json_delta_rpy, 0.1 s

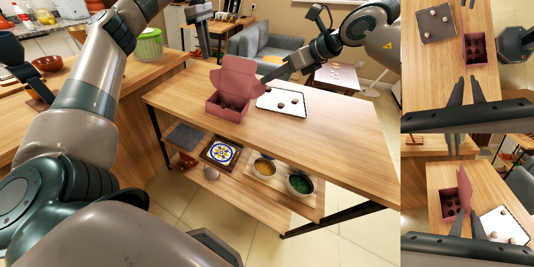R 682 112 187, 29 60 -75, 92 -39 4, 20. L 699 382 215, 2 -26 -97, -100 -8 0, 20. Base. Camera 123 45 442, 57 37 -74, 54 -84 0

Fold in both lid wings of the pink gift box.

{"right": {"position": {"x": 3.9, "y": -4.2, "z": 1.0}, "rotation": {"roll": 0.3, "pitch": 0.4, "yaw": 3.9}}, "left": {"position": {"x": 0.6, "y": -3.1, "z": -0.9}, "rotation": {"roll": 1.0, "pitch": 0.1, "yaw": -0.5}}}
